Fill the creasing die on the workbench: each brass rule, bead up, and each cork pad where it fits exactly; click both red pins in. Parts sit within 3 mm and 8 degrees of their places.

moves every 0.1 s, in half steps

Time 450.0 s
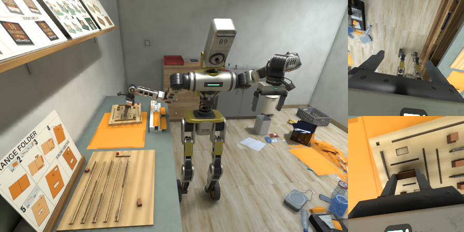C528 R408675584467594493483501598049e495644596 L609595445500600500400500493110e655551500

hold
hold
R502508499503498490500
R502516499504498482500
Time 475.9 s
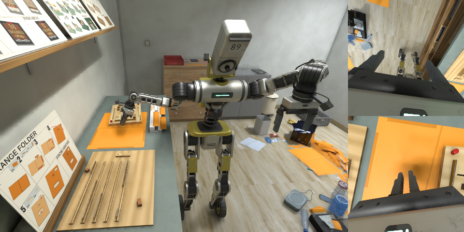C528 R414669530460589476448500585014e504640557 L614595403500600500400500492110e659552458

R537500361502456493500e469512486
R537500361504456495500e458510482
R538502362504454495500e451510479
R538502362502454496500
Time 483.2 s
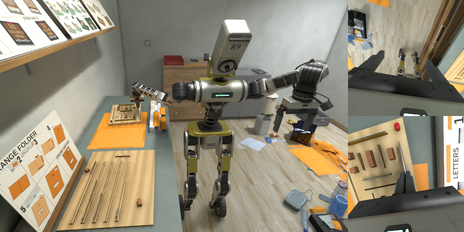C528 R429673611495594533599499517003e495633560 L613595403500600500400500492110e659551458

R500500500
hold
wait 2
R497508492498500501500
R495516486496500501500
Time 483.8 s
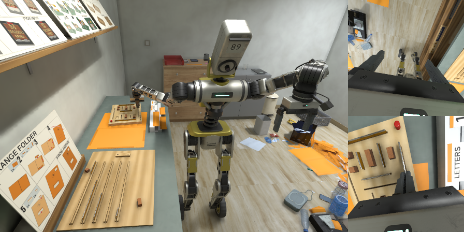C528 R429674610494594532599500517003e495633559 L614595403500600500400500492110e659551458

R494518489496500501500
R498516497496500501500
R500512500
R502508499
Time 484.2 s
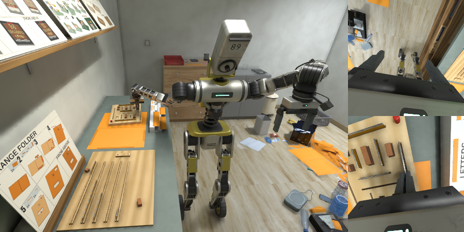C528 R428677610494595530599501517003e494634559 L613595403500600500400500492110e659551458

R503504500
R506504501
R508504501
R507504502
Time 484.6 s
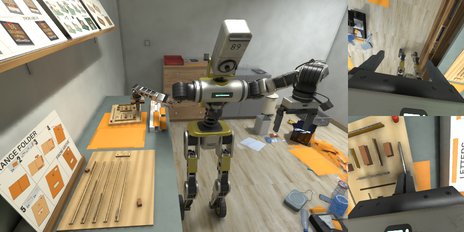C528 R429678609494595530598501518003e495635559 L613595403500600500400500492110e659551458

R504500505
R500502507
R496502508
R495502506502500499500
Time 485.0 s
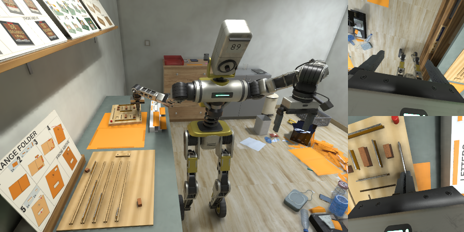C528 R429679611494595530598501518003e495634559 L613595403500600500400500492110e659551458

R497506502504500499500
R497510502506500501500
R498514501506500501500
R497512500504500502500
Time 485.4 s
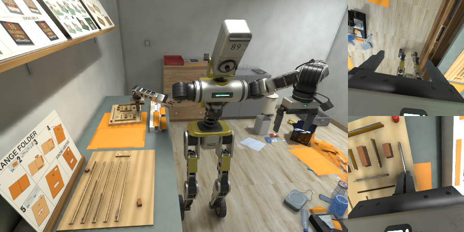C528 R429681610494594533598500518003e495635558 L614595403500600500400500492110e659551458

R498508501
hold
hold
R500504500501502502512
hold
